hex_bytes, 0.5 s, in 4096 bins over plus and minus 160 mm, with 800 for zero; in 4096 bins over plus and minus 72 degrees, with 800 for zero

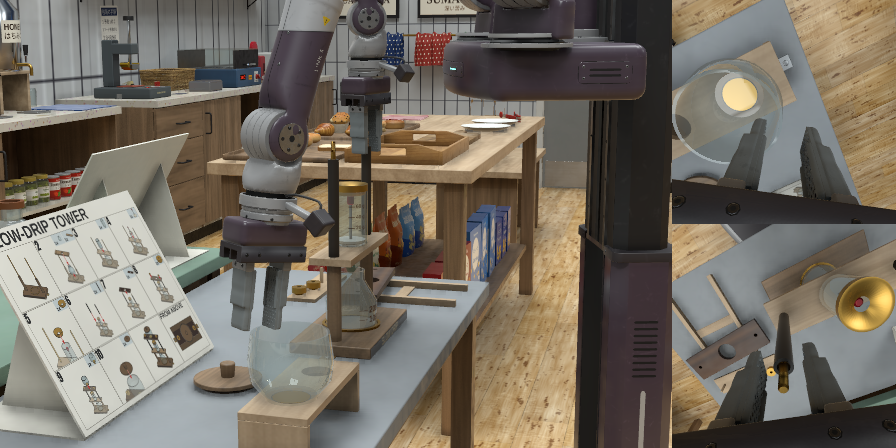R 53 204 1895, 0 100 0, -53 0 -85, 36. L -99 346 1258, -11 99 -8, -79 -13 -60, 34. Base. Camera 527, 0 18 98, 100 1 0

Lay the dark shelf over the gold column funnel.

76974651F80180087E9D7800800800800800800A22800800800
